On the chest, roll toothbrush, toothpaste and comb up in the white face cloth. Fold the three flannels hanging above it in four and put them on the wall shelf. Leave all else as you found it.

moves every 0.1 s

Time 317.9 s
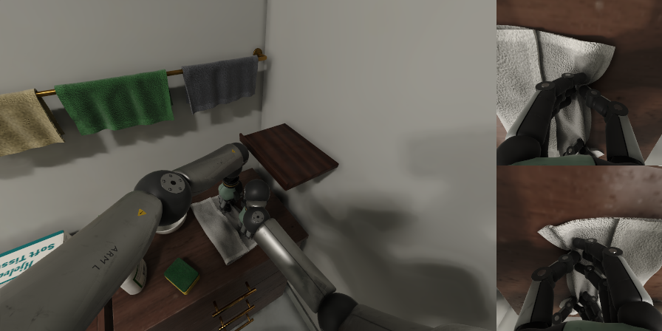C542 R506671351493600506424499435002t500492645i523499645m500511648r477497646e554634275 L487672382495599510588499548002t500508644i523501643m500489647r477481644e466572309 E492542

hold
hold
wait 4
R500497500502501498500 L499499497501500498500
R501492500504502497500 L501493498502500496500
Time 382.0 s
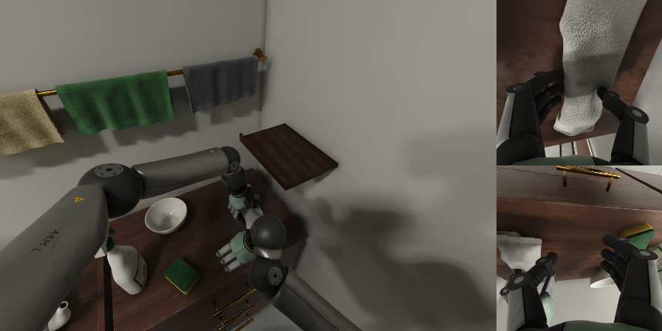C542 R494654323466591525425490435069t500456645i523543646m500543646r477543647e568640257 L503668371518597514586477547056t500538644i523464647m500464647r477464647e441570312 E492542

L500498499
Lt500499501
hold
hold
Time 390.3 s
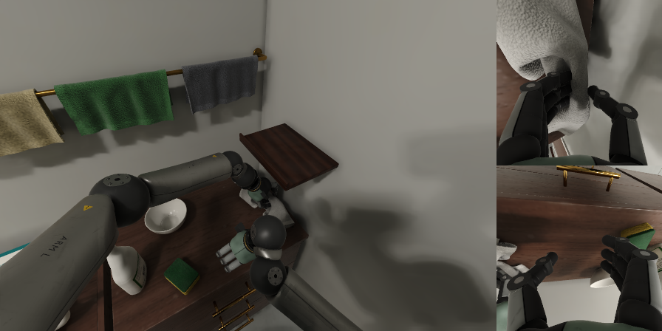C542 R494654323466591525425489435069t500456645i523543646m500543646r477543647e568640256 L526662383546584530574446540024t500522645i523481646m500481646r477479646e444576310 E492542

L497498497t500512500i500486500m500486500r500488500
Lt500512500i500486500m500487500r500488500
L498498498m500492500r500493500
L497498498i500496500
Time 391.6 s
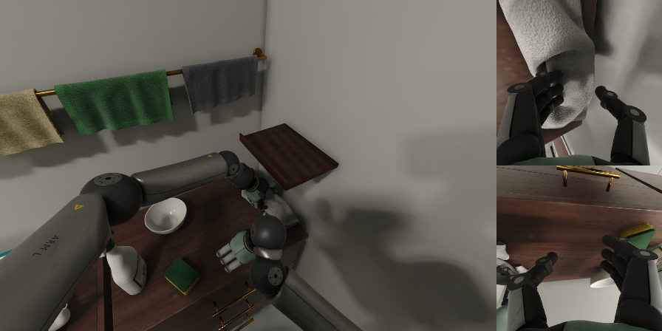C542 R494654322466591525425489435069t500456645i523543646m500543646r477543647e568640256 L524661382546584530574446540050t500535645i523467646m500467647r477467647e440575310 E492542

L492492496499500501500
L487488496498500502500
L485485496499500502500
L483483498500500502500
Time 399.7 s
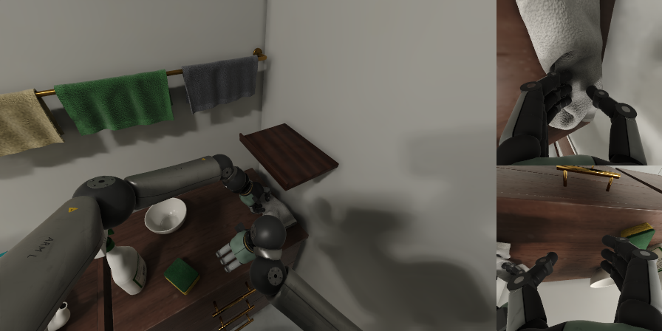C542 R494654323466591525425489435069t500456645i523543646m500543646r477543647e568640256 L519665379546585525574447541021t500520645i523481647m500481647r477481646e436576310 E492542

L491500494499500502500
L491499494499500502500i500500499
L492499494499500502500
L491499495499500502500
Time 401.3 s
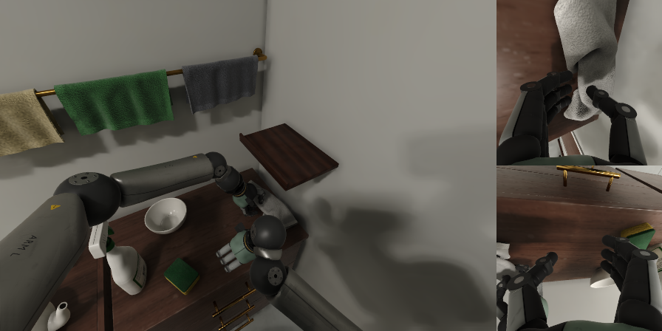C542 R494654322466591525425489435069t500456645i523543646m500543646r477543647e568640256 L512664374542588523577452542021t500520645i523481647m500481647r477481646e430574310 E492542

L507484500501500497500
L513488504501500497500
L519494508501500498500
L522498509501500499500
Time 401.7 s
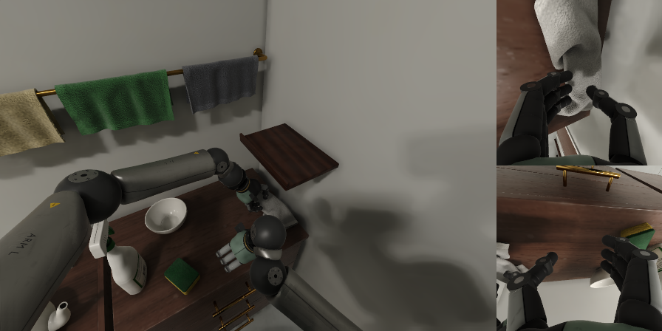C542 R495654323466591525425490435069t500456645i523543646m500543646r477543647e568640256 L518658377545586525575448541021t500520645i523481647m500481647r477481646e433573310 E492542

L521499509501500499500
L518504507501500499500
L514508504
L508510501
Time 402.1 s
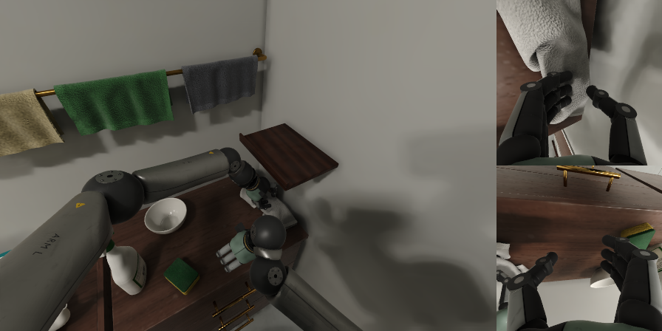C542 R494654322466591525425490435069t500456645i523543646m500543646r477543647e568640256 L526660380546585525574447541021t500520645i523481647m500481647r477481646e442574311 E492542

L504509500
L501506500
L500504499
L499504498
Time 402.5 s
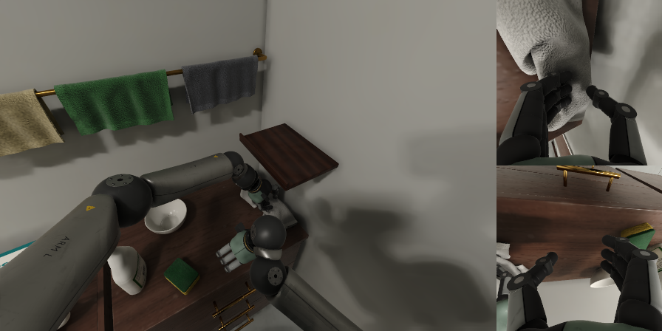C542 R494654323466591525425490435069t500456645i523543646m500543646r477543647e568640256 L527664380546585525574447541021t500520645i523481647m500481647r477481646e445576310 E492542

L499505498
L499505499i500499500r500500501
L500504499
hold
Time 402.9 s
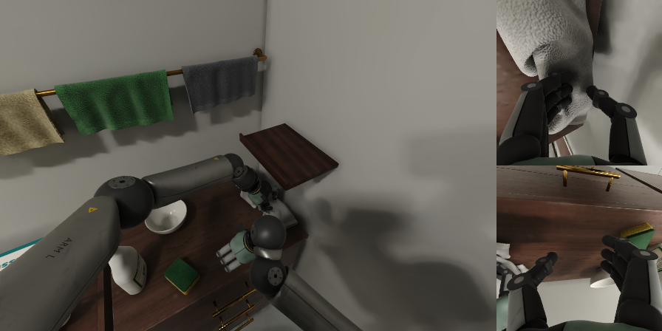C542 R494654323466591525425490435069t500456645i523543646m500543646r477543647e568640256 L527665381546585526574447541020t500520645i523483646m500482646r477482646e446577310 E492542

Li500497500
Li500496500
Li500496501m500497501
Lr500498500
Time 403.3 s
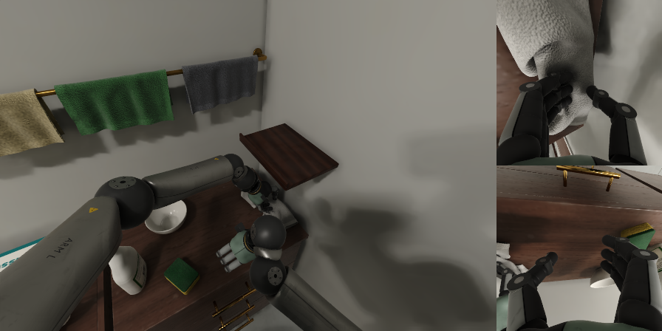C542 R494654323466591525425489435069t500456645i523543646m500543646r477543647e568640256 L527666381546585526574447541020t500520645i523482646m500482646r477482647e446577310 E492542

Li500497502
hold
Li500497501
hold
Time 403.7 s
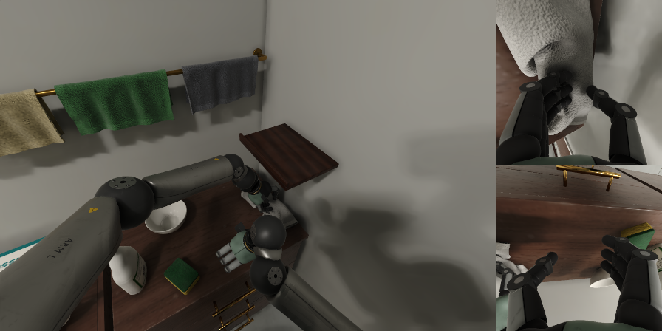C542 R494654323466591525425489435069t500456645i523543646m500543646r477543647e568640256 L527666381546585526574447541021t500520645i523481647m500481647r477481646e446577310 E492542

hold
Lm500497501
Li500498501
hold
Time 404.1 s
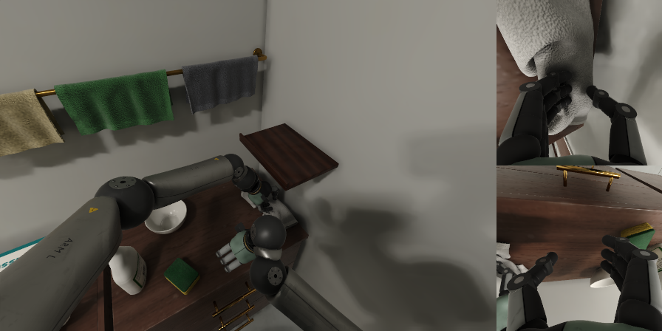C542 R494654323466591525425490435069t500456645i523543646m500543646r477543647e568640256 L527666381546585526574447541021t500520645i523480647m500481647r477481646e446577310 E492542

L498501498r500499501
L497501497
L495501495
L493500495
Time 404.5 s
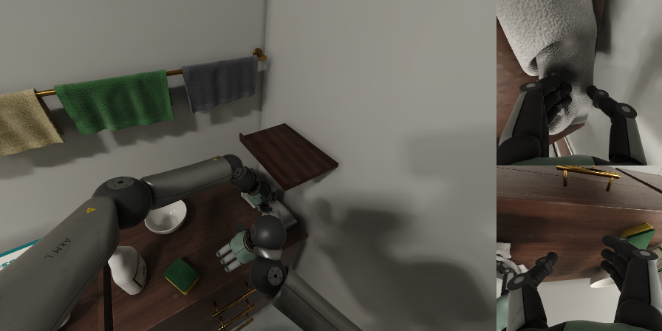C542 R494654323466591525425489435069t500456645i523543646m500543646r477543647e568640256 L526666380546585526574447541022t500520645i523481647m500481647r477481647e444577310 E492542

L492500495m500498500
L492500494r500498500
L491500494i500499500
L492500494
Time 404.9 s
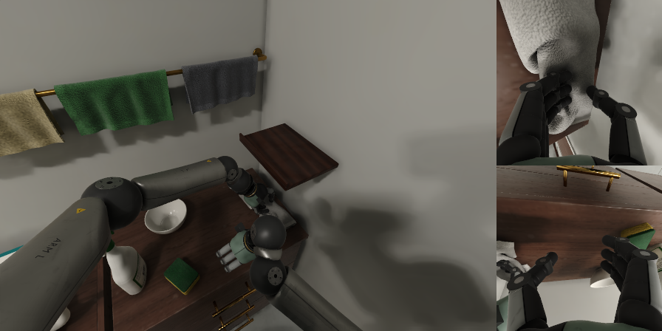C542 R494654323466591525425489435069t500456645i523543646m500543646r477543647e568640256 L522666378546585526574447541022t500520645i523481647m500480646r477481647e439577310 E492542

L492500495
L492500495m500499500
L492499495
L492499495m500499501r500498501
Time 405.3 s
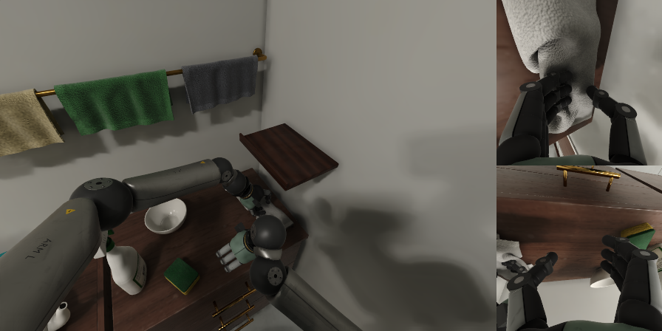C542 R494654323466591525425489435069t500456645i523543646m500543646r477543647e568640256 L520666376546585526574447541022t500520645i523481647m500481646r477481646e435577309 E492542

L492500495
L492500495
L494500495
L496500496
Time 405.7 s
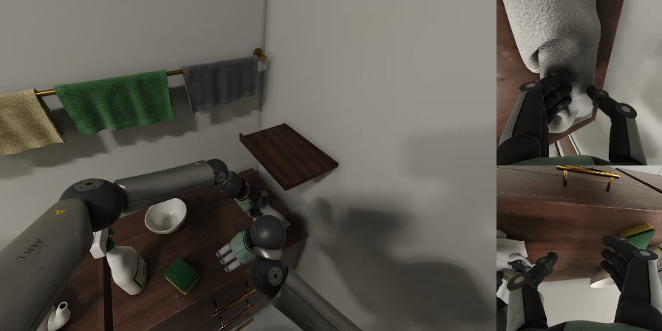C542 R494654323466591525425490435069t500456645i523543646m500543646r477543647e568640256 L516666375546585526574447541021t500520645i523481647m500481647r477481647e431577309 E492542

L497500498
hold
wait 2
Lr500498500
hold
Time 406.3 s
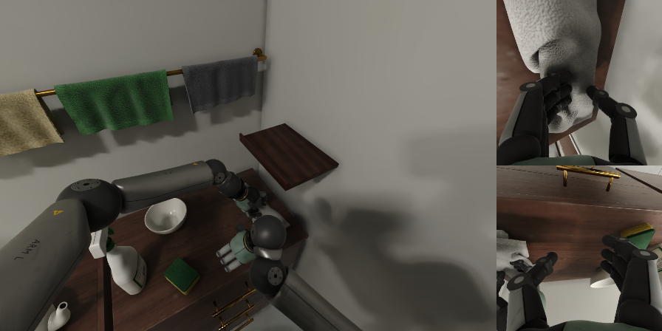C542 R494654323466591525425490435069t500456645i523543646m500543646r477543647e568640256 L515666374546585526574447541021t500520645i523481647m500481647r477481647e430577309 E492542

L498500498m500499500
L497500497
L494500496
L492500494
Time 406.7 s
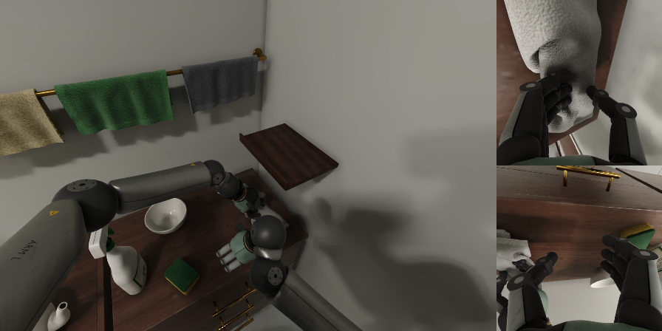C542 R494654323466591525425489435069t500456645i523543646m500543646r477543647e568640256 L514666373546585526574447541021t500520645i523481647m500481646r477481646e428577308 E492542

L491500494
L491500494
L490500494
L490500494r500498501
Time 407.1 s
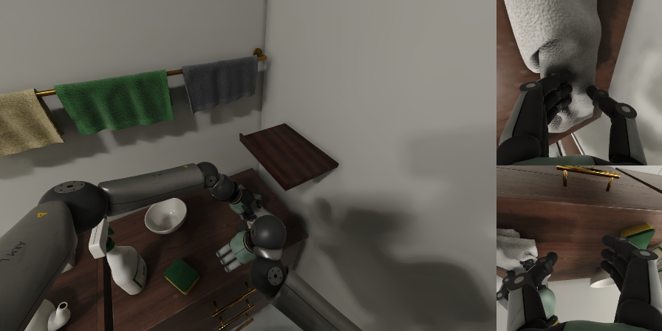C542 R494654323466591525425490435069t500456645i523543646m500543646r477543647e568640256 L510666371546585526574447541021t500520645i523481647m500481646r477481646e423577307 E492542

L490500494m500498501
L490500494
L491500494
L491500494
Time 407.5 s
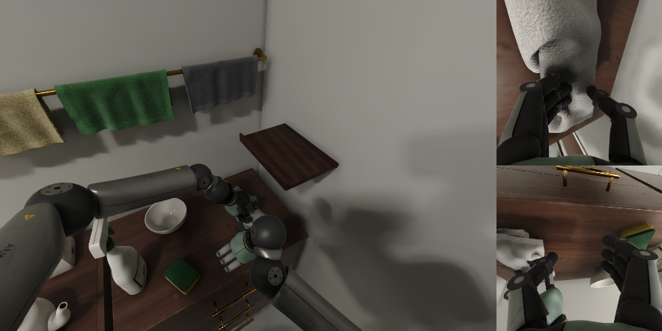C542 R494654323466591525425490435069t500456645i523543646m500543646r477543647e568640256 L506666369546585526574447541021t500520645i523481647m500481647r477481647e419577306 E492542

L490500493i500498501m500498500
L490500494
L491500494
L490500494
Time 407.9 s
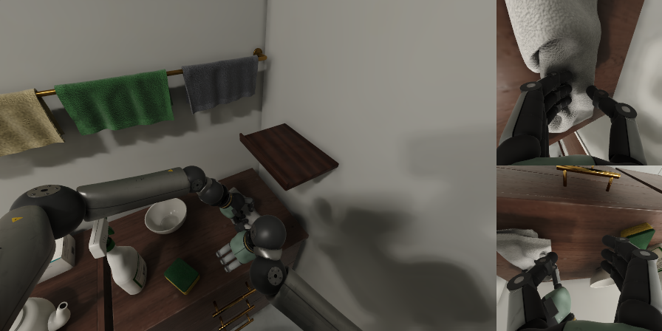C542 R494654323466591525425490435069t500456645i523543646m500543646r477543647e568640256 L502666367546585526574447541021t500520645i523481647m500481646r477481647e414577305 E492542

L490500494i500498500
L491500494
L491500494
L491500494
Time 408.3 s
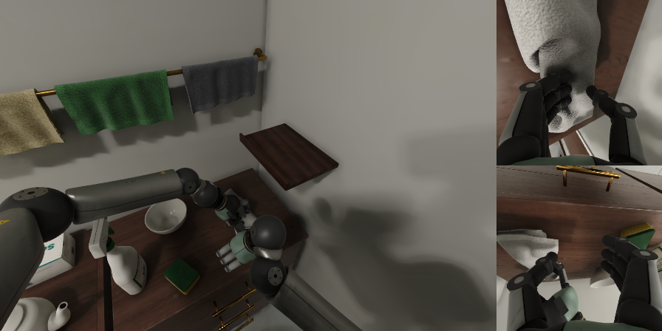C542 R494654323466591525425490435069t500456645i523543646m500543646r477543647e568640256 L498666365546585526574447541021t500520645i523481646m500481646r477481647e410577303 E492542

L492500496
L494500497
hold
L499500498m500498501
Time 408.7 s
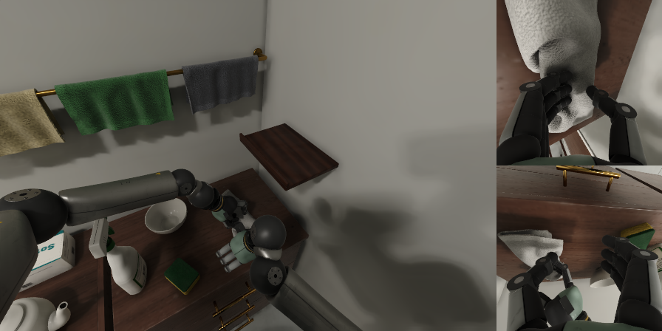C542 R494654323466591525425490435069t500456645i523543646m500543646r477543647e568640256 L496666364546585526574447541021t500520645i523481646m500481646r477481647e408576302 E492542

hold
hold
hold
hold
Lr500498500
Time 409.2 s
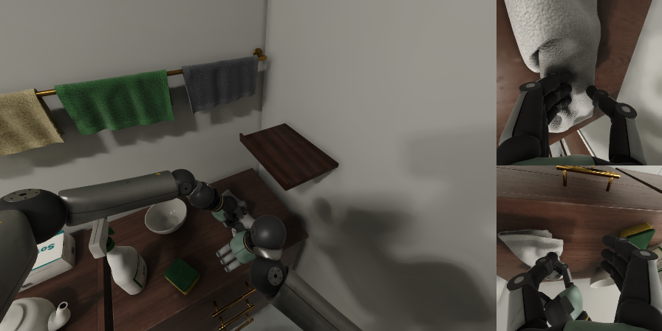C542 R494654323466591525425490435069t500456645i523543646m500543646r477543647e568640256 L496666364546585526575447541022t500520645i523481646m500481647r477481646e408576302 E492542

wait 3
Li500498501
Lm500499500
Lr500498501
hold
hold
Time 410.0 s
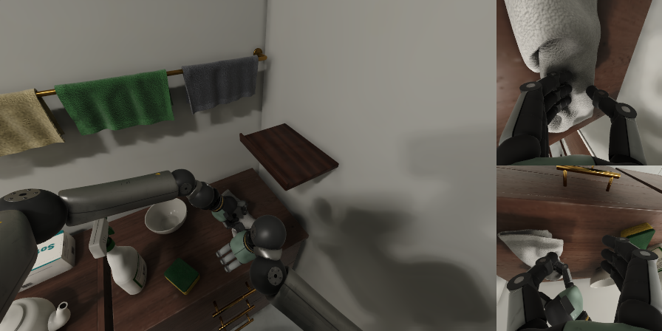C542 R494654323466591525425490435069t500456645i523543646m500543646r477543647e568640256 L496666364546585526575447541021t500520645i523481647m500481646r477481647e408576302 E492542

hold
hold
hold
hold
hold
Lm500498501
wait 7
Li500498500m500499500
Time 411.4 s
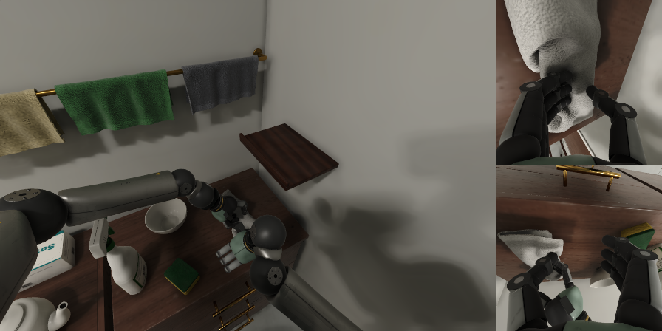C542 R494654323466591525425490435069t500456645i523543646m500543646r477543647e568640256 L496666364546585526575447541022t500520645i523481647m500481647r477481647e408576302 E492542

hold
hold
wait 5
Li500498501
hold
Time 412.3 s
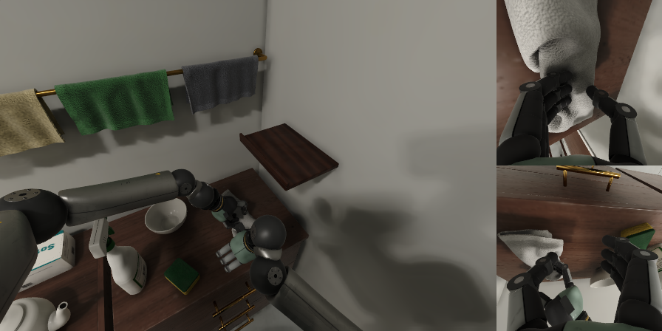C542 R494654323466591525425490435069t500456645i523543646m500543646r477543647e568640256 L496666364546585526575447541021t500520645i523481646m500481647r477481647e408576302 E492542

hold
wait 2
Lr500499500
hold
hold
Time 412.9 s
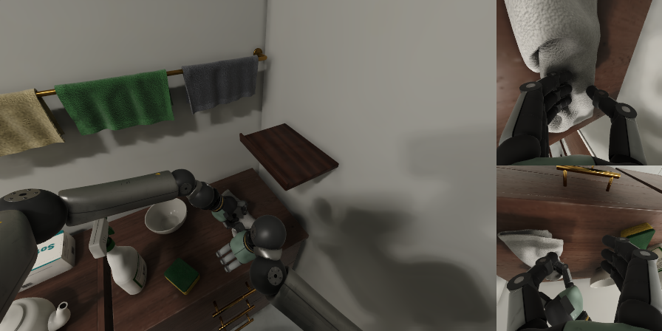C542 R494654323466591525425490435069t500456645i523543646m500543646r477543647e568640256 L496666364546585526575447541021t500520645i523481647m500481647r477481646e408576302 E492542

Lm500498501
Lr500498501
L500499499t500503500i500495501m500496501r500495501
L499494499t500506500i500491500m500491500r500491500
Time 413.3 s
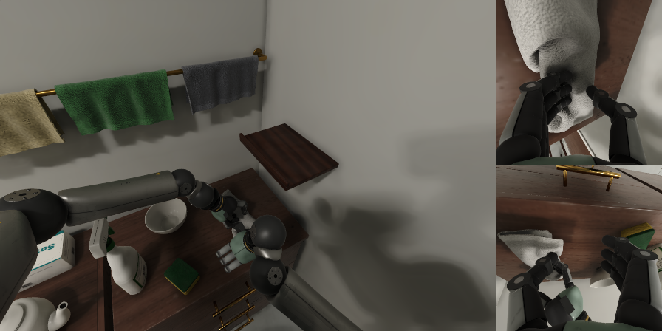C542 R494654323466591525425490435069t500456645i523543646m500543646r477543647e568640256 L496666364546585526575447541022t500521645i523481647m500481647r477481647e408576302 E492542

L497488499499500501500t500509500i500486500m500487500r500486500
L495482500498500503500t500511500i500483499m500483499r500483500
L494477502498500504500t500512500m500485499r500487500
L491476505497500505500t500512500m500491500
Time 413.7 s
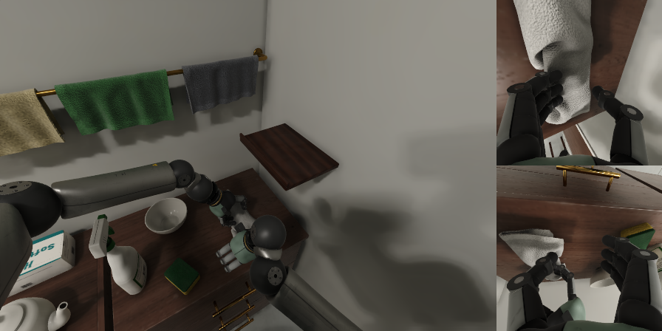C542 R494654323466591525425490435069t500456645i523543646m500543646r477543647e568640256 L493659364543587524576451542049t500531645i523464646m500464646r477464647e407571303 E492542

L487479508497500507500i500498500m500497500r500497500
L485483512497500507500t500505500m500501500
L484486514496500507500
L483489516496500507500m500501500
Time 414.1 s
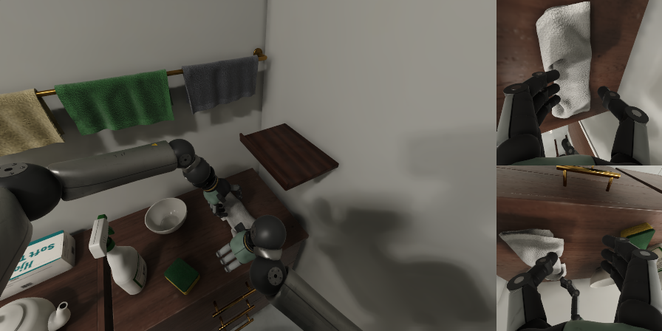C542 R494654323466591525425490435069t500456645i523543646m500543646r477543647e568640256 L487652369534592519581461544060t500539645i523462646m500462646r477462647e411563306 E492542

L482490517496500508500
L482493516496500508500
L484495514497500507500
L487497511498500505500
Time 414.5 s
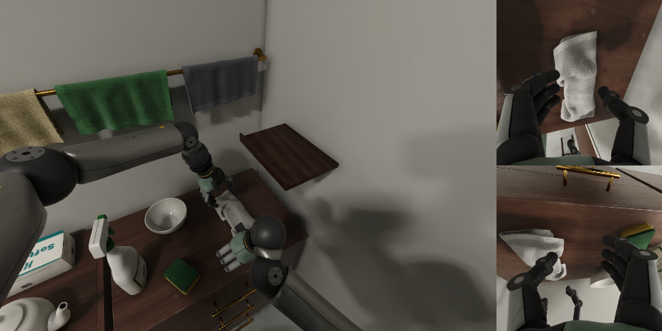C542 R494654322466591525425490435069t500456645i523543646m500543646r477543647e568640256 L479649376524596514584472546060t500539645i523462646m500462646r477462647e419558309 E492542

L491498508498500503500
L495499503499500502500
L499499500
hold
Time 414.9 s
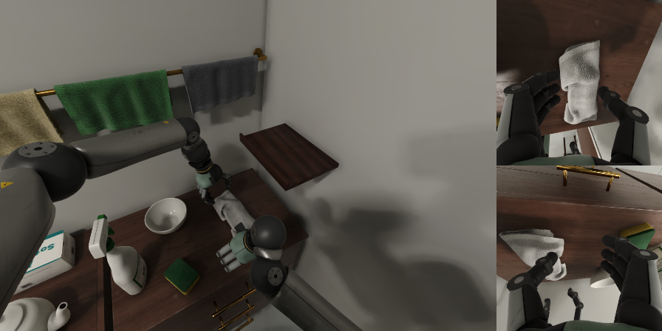C542 R494654322466591525425490435069t500456645i523543646m500543646r477543647e568640256 L476649378521597512585476547060t500539645i523462646m500462646r477462647e422557310 E492542

hold
R498501501499501500500t500498500i500502500m500502500r500502500 L502500500t500503500i500498500m500498500r500498500
R495503503499501499500t500494500i500505500m500505500r500505500 L504502501501500499500t500505500i500495500m500495500r500495500
R492505506498501499500m500505500r500505500 L506505503501500497500t500505500
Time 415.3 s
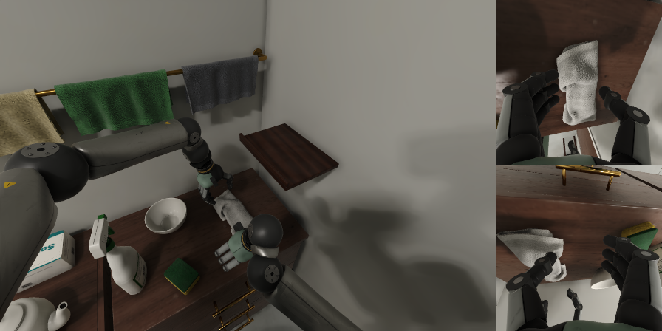C542 R493655323467591524424489436072t500454645i523544646m500544647r477544647e567640257 L477649379522597512585475546063t500541645i523460646m500460646r477460647e423558310 E492542

R490507508498502499500t500496500 L507506505501500497500r500497500
R489508509498502499500 L509507505502500497500
R488509510497502499500 L510507505503500497500
R489509509497502499500 L509506505502500497500
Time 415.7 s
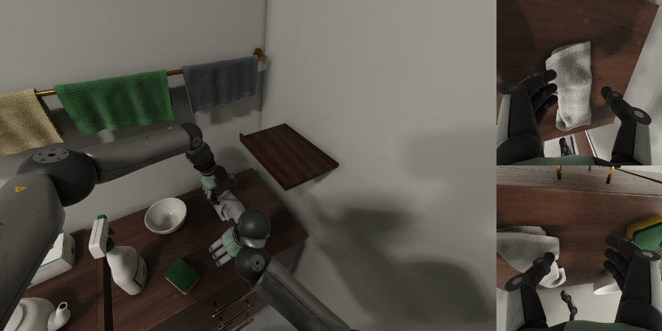C542 R488659328469593521422488439079t500451645i523547646m500547646r477548647e559639259 L481653382527595515584469546069t500544645i523457646m500457646r477457647e425561310 E492542

R490507508498502498500 L508506505502500497500
R492506507 L507505503501500497500
R494504505499501500500 L505503502501500498500
R497501501499501500500
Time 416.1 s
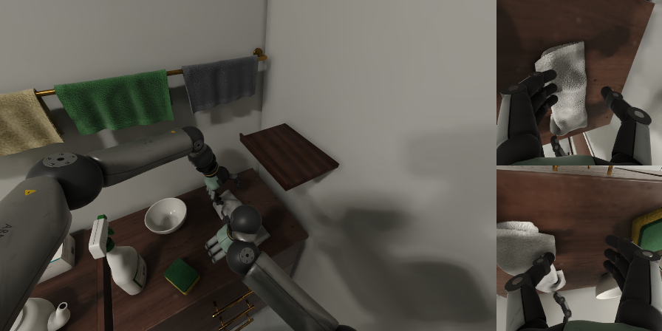C542 R485662331471594519421487440079t500451645i523547646m500548646r477548647e554639261 L484655384530594516583466545069t500544645i523457646m500457646r477457647e426563310 E492542

L501499499
hold
hold
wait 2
R500500499 L500501499
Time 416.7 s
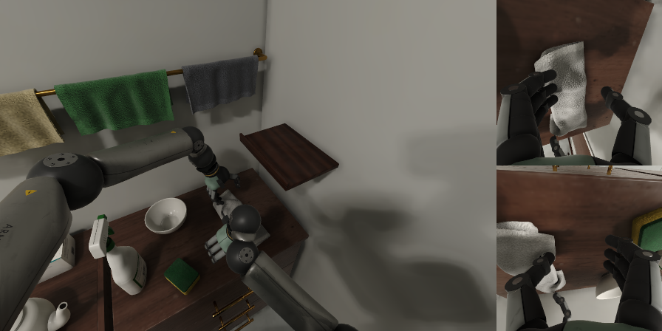C542 R485662331471594519420488441079t500451645i523547646m500548646r477548647e554639262 L484655384530594516582466545069t500544645i523457646m500457646r477457647e427563311 E492542

R500501499 L500503499
R500502500 L500505498
R501502500 L500506498
R501503499 L500507499
